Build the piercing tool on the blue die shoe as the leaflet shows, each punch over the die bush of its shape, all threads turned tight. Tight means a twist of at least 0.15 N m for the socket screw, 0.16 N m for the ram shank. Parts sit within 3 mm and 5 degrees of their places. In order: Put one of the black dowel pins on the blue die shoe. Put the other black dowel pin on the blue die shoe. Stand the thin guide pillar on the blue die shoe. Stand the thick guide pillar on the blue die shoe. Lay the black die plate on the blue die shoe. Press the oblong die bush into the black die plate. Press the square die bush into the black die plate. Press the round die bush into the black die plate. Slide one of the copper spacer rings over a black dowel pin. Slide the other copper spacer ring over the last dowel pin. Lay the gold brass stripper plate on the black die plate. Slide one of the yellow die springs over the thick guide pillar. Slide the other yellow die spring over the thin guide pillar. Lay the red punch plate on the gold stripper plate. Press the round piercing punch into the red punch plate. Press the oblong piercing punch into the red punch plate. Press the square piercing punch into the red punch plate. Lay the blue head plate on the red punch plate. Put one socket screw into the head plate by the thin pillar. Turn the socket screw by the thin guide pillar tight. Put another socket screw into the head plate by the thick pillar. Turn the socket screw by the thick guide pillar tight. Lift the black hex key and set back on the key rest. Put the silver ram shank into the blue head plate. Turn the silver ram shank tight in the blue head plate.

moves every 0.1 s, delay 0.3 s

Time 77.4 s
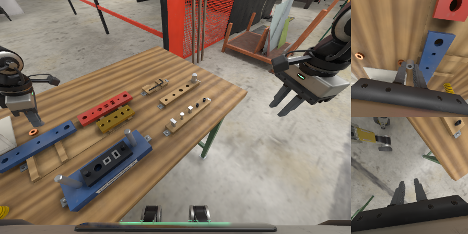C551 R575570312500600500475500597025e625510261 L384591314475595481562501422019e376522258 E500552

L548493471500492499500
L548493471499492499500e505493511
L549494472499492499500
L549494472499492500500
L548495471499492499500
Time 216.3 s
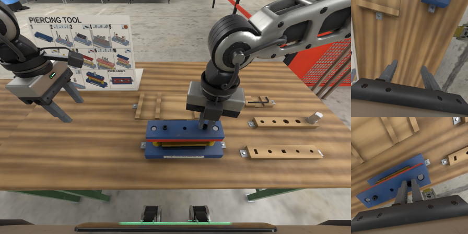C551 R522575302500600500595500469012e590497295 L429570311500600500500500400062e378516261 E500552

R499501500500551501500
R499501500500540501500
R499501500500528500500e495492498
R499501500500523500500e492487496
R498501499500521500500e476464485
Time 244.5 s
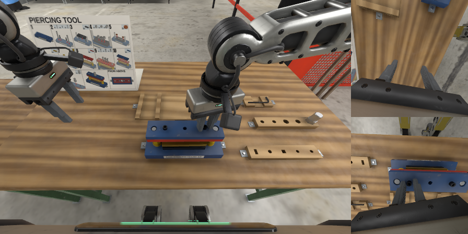C551 R522576301500600500406500465020e593507297 L429570311500600500500500400062e378516261 E500552

hold
R500500500
hold
R500500500500505500500
R500500500500524501500
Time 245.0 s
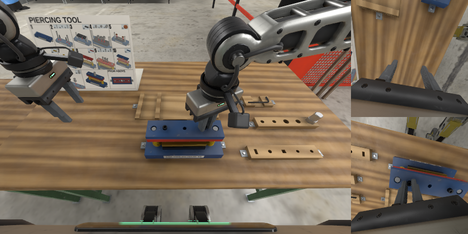C551 R522576302500600500410501457012e592506297 L429570311500600500500500400062e378516261 E500552

R500500500500544501500
R500500500500552500500e498493499
R499500500500553500500
R499500500500554500500
R499500500500554500500e498492498
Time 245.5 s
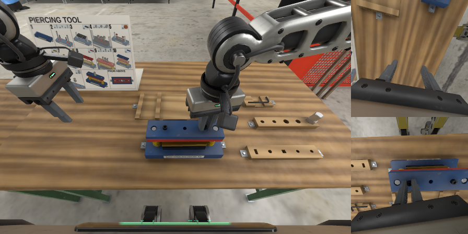C551 R522576302500600500401500489012e593505297 L429570311500600500500500400062e378516261 E500552

R499500500500554500500
R499500500500554500500e497491498
R499500500500554500500
R499500500500553501500e497490497
R499500500500553501500
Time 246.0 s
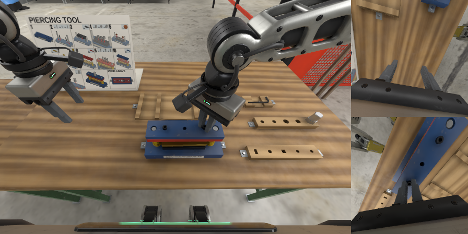C551 R522576302500600500436500577012e591501296 L429570311500600500500500400062e378516261 E500552

R499500500500554500500
R499500500500554500500
R499500500500554500500e495489496
R499500500500554500500
R499500500500554500500
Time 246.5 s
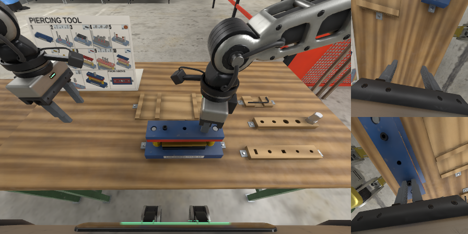C551 R522576301500600500530500595012e590497295 L429570311500600500500500400062e378516261 E500552

R499500500500553500500e493489497
R499500500500553500500
R499501500500554500500
R499501500500554500500e491486495
R500501500500554500500
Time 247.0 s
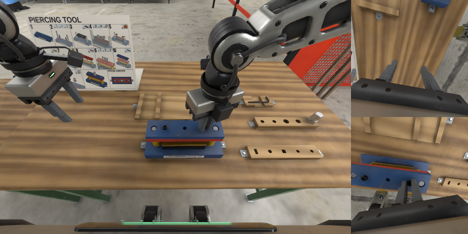C551 R522576301500600500596500527012e587491293 L429569311500600500500500400062e378516261 E500552

R500501500500554500500
R500501500500553500500
R500501500500551500500
R500501500500546500500
R500501500500538499500e488487494
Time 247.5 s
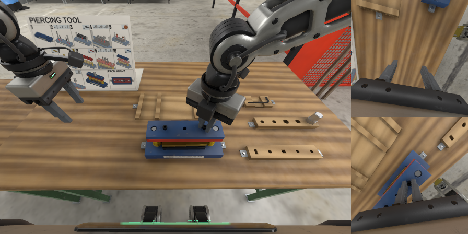C551 R522576301500600500575500434012e583484290 L429570311500600500500500400062e378516261 E500552

R500500500500530499500
R500500500500524500500
R500500500500516500500
R501500500500509500500e495495497
R500500500500504500500
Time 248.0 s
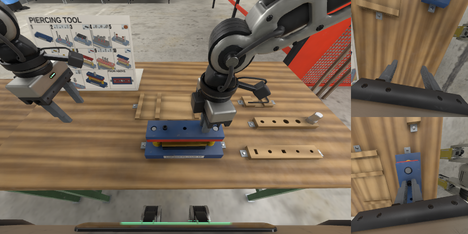C551 R522576301500600500509500400013e578478287 L429570311500600500500500400062e378516261 E500552

hold
hold
R500500500500500500510
R500500500500500500507
hold
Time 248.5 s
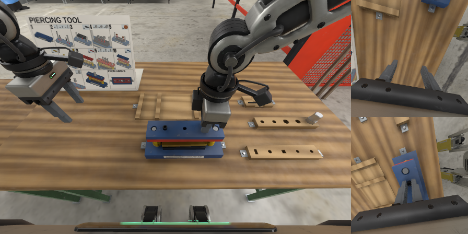C551 R522576301500600500492500400012e576476286 L429570311500600500500500400062e378516261 E500552

hold
R500498500
R501492500499498500500
R502486501499496500500
R504489502498490500500
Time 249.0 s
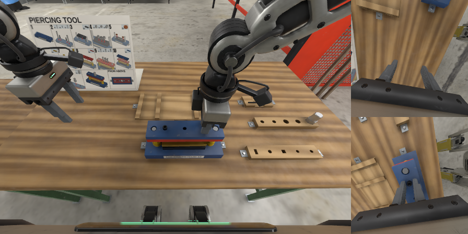C551 R522576301500600500492500400019e576476286 L429570311500600500500500400062e378516261 E500552

R506495503498485500500
R507499503497482500500
R507499504497481500500
R508500504497481499500
R508500504497482499500
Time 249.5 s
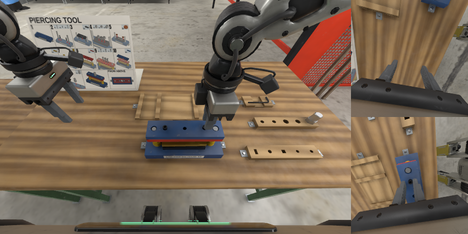C551 R524572302500600498506498400019e581477285 L429570311500600500500500400062e378516261 E500552

R508500504497482499500
R508500504497481499500
R509501504498481498500
R509501504498481498500
R509501504498482498500
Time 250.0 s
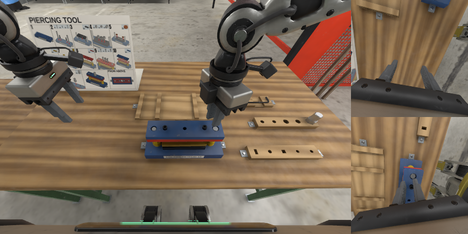C551 R527571304502600493536493407019e586482287 L429570311500600500500500400062e378516261 E500552

R509501505497482498500
R509501505498481498500
R509501505498481498500
R509501504498482497500
R509501505498482497500
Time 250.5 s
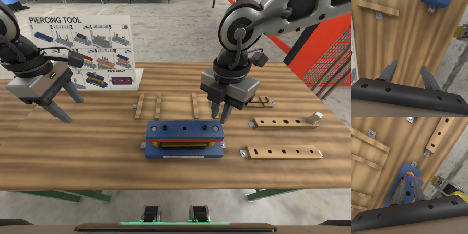C551 R533572307509599490568486428019e588486289 L429570311500600500500500400062e378516261 E500552

R509502505499481497500
R510502506499481498500
R510501505499481497500e501499499
R510501506499482497500
R509501506499482497500
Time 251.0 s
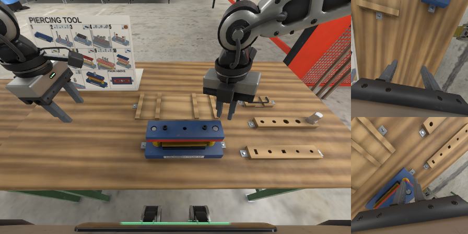C551 R537572309516598491586481453019e589488290 L429570311500600500500500400062e378516261 E500552

R510502506500482497500
R510502506500481497500
R510502507500481497497
R510502507500481497500
R510502507500482497500
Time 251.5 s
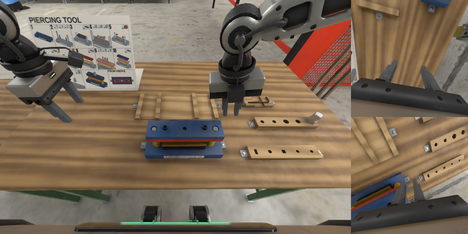C551 R543573312524597497596476489019e590489290 L429570311500600500500500400062e378516261 E500552

R510502507501482497500
R510502507501481497500e509505498
R510502507501481497500e512510498
R510502508501482497500
R510502508502482497500
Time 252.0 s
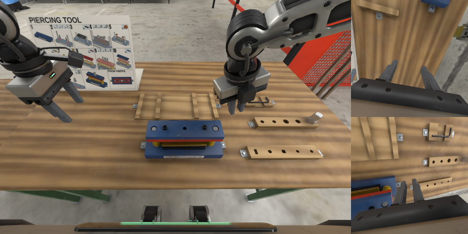C551 R548574316529596506594471519016e593490289 L429570311500600500500500400062e378516261 E500552

R510502508502481497500
R510502508502481498500e517512494
R510502509502482498500e519515493
R511503508502482498500
R511503508502481498500e517513490
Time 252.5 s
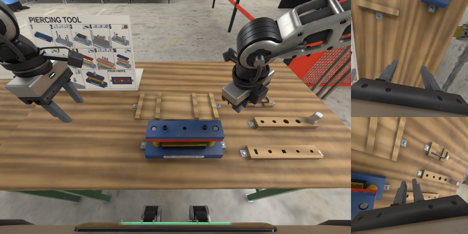C551 R554575320530593520578464552016e599493287 L429570311500600500500500400062e378516261 E500552

R511503509502481498500e520516489
R511504509503482498500e521516487
R511503509503482498500e521519485
R512503509503481498500e521519482
R513504510503481499500
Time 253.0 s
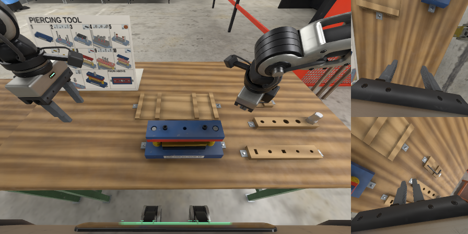C551 R559577325524592532554460574016e609501282 L429570311500600500500500400062e378516261 E500552

R514505511503481499500
R515505511503482499500
R517506513503482500500e519522475
R523508516503482500500e518524473
R530511519503483500497
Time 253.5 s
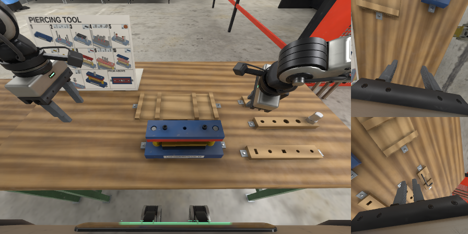C551 R566579330513589544525454585016e619510273 L429569311500600500500500400062e378516261 E500552

R536514522502489500500
R540517524
R537518522
R529518517e501509500
R518517510500500499500
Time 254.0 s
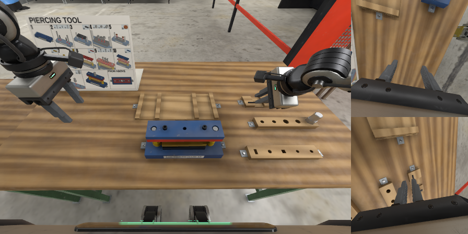C551 R580584340499587550500450587013e627520260 L429570311500600500500500400062e378516261 E500552

R509514505
R503508502
R500504500
R500502500
hold
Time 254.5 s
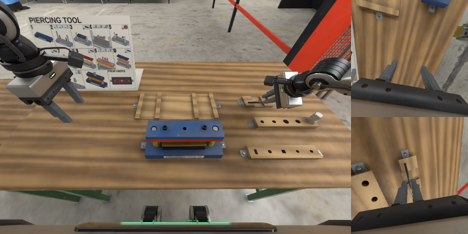C551 R593593347499587550499450587013e627523260 L429570311500600500500500400062e378516261 E500552

hold
R500500501
R500505503
R501511506
R501514508
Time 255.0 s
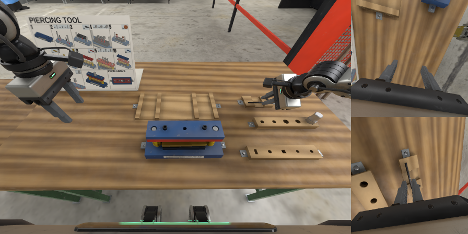C551 R593595347500587550499450587013e627523261 L429570311500600500500500400062e378516261 E500552

R500514508
R500511506
R500508504
R500504502
hold
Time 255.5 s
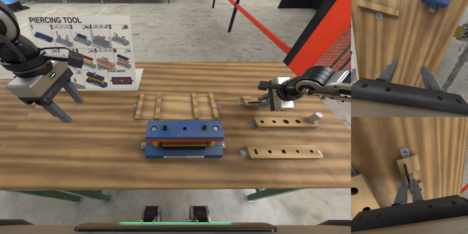C551 R593601351500587550499450587013e626524265 L429570311500600500500500400062e378516261 E500552

R500501501500500501487
hold
hold
hold
R500500499
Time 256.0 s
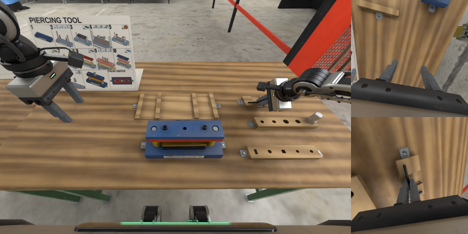C551 R593602352499587550499450587006e625525266 L429570311500600500500500400062e378516261 E500552

R498492499499500500500
R493484497497501500500
R481480493492503500500
R469482488486504500500e490485518
R462484485483504500500e485483525
R460484483482505500500e482484527
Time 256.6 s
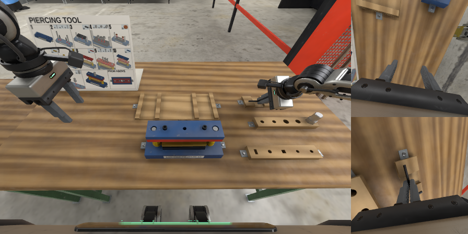C551 R592599351499587549500451587006e625524266 L429570311500600500500500400062e378516261 E500552

R459485483482505501500e479487529
R458486483482505502500e477487528
R458487483482505502500
R459485483482505502500
R459485483482505503500
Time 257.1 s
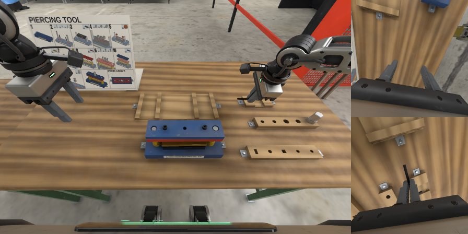C551 R575590344502597525507475597006e617516278 L429569311500600500500500400062e378516261 E500552

R458486483483505503500
R458487484483505503500
R458486484483505504500
R458486483483505504500e472499518
R458486483483505504500e472500516
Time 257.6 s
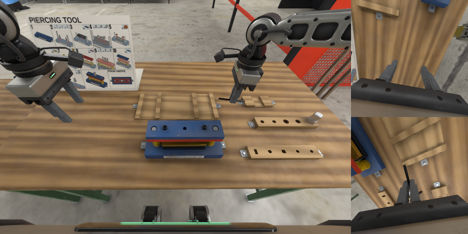C551 R551582334498599489517512598006e603512292 L429570311500600500500500400062e378516261 E500552

R458487484483505505500e473505515
R458486484483506505500e473507514
R457486484483506505500e474508512
R457486484483505506500e474510511
R457486485483505507500e474510510
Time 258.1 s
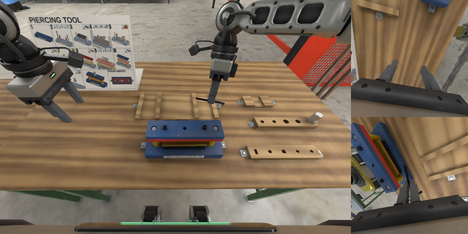C551 R528574325489590459524543587006e588513301 L429570311500600500500500400062e378516261 E500552

R457487485483505507500e476514508
R458487485484505506500e476514507
R459488486485505506500
R464491487486505506500
R470494489488504506500
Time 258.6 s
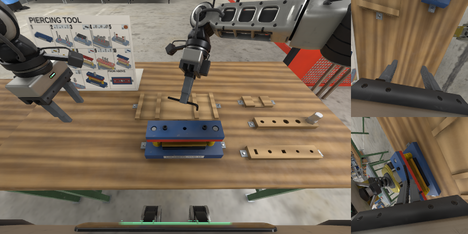C551 R505567316475571434525570567006e574518307 L429570311500600500500500400062e378516261 E500552

R479499494492503504500
R487503496496502502500
R495505498498501501500
R499504499
hold
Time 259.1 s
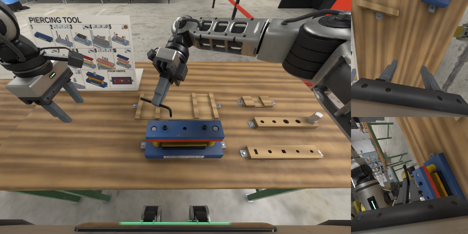C551 R488563310464552422522586547006e564526309 L429570311500600500500500400062e378516261 E500552

hold
hold
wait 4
R498501494501499500500
R495503488502499499500
R495504487
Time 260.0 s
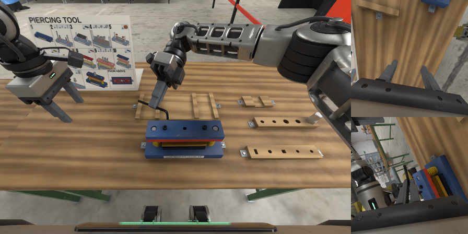C551 R486564310463550422522587545006e563527309 L429570311500600500500500400062e378516261 E500552

R497504490501500499500
R498503495
R499502498
hold
R500501500
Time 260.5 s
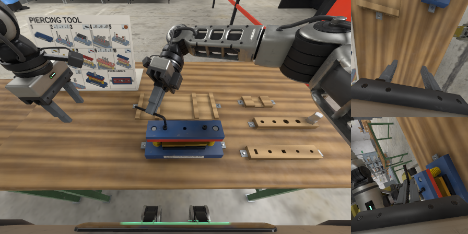C551 R485566305464552423522585547006e564527309 L429570311500600500500500400062e378516261 E500552

hold
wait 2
R500501500
R500502500
R500502500
R500502500
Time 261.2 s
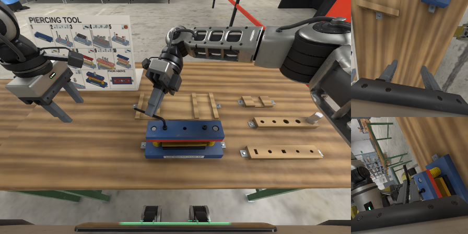C551 R484567305464552423522585547006e564527309 L429570311500600500500500400062e378516261 E500552

hold
hold
R500501500
hold
hold
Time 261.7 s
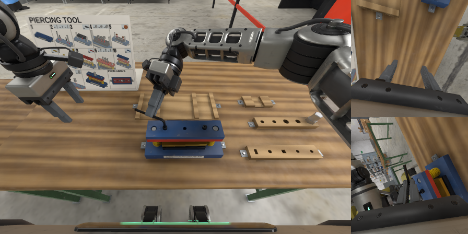C551 R484568304464552423523585547006e564528309 L429570311500600500500500400062e378516261 E500552

hold
R501500502500506500500
R502500505500513500500
R504500506500516501500e528496496
R504500506500516500500
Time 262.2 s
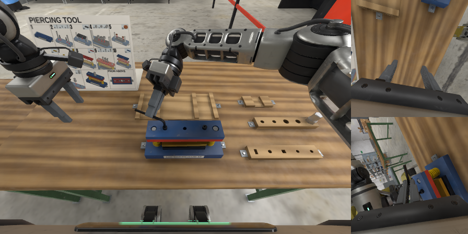C551 R484568304464552423523585547006e564528309 L429570311500600500500500400062e378516261 E500552

R504501506500517499500
R505500506499516499500
R504500504499511499500
hold
hold
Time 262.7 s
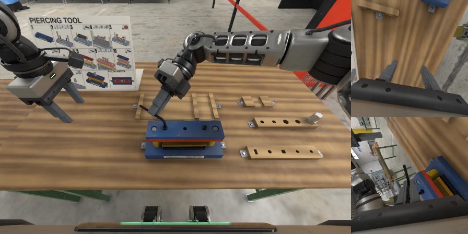C551 R485568307442552437534585539006e577527307 L429570311500600500500500400062e378516261 E500552

R504501502499506499500
R505501504499511499500
R505501503499509498500
R504501502499504498500
hold
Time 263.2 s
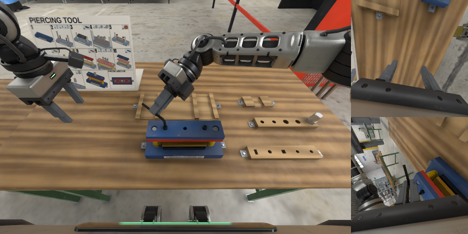C551 R486568308435551444538586535006e583526305 L429570311500600500500500400062e378516261 E500552

hold
R504501501498507499500
R506501503498512499500
R506500502498509498500
hold
hold
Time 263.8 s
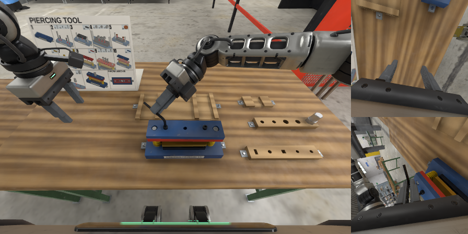C551 R487568309431552449540586532006e587526303 L429570311500600500500500400062e378516261 E500552

hold
R502500499499498499500
R501500498499495499500
R500500498498492498500
R500500497498490498500
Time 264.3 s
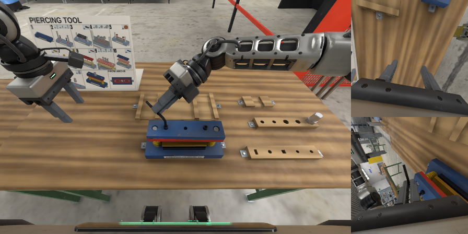C551 R487568309428552454543586529006e590525302 L429570311500600500500500400062e378516261 E500552

R500500497499491499500
R500499498499494499500
R500497498499497499500
R501495499
R501492499500499500500
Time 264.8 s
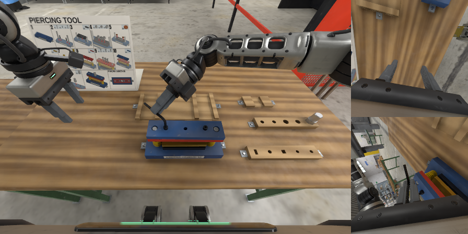C552 R487569309434552445539585534006e585526304 L429570311500600500500500400062e378516261 E500552

R500491500
R500494500
R500497500
hold
R500499500
